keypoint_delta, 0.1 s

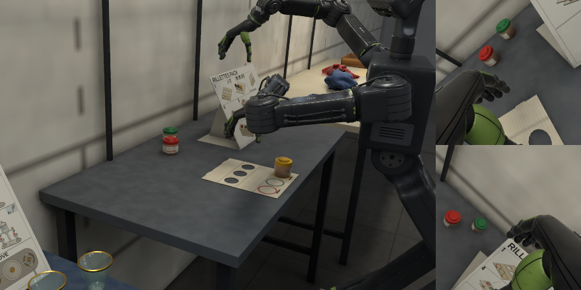R 77 251 1635, 0 100 0, -95 0 31, 86, tips 15 -3 124, 21 97 126, 4 98 125, -12 98 122, -28 98 106. L 119 499 1484, 0 100 0, 90 0 -44, 87, tips 15 4 124, 21 -97 126, 4 -98 125, -12 -98 121, -28 -97 106. Base. Camera 1427, 2 34 94, 100 -5 0

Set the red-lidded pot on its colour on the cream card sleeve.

R500501500504499499495499502t500500500i500500500m500500500r500500500l500500500 L454501527502502499494500503t500500500i500500500m500501500r500500500l500499500 B500500500
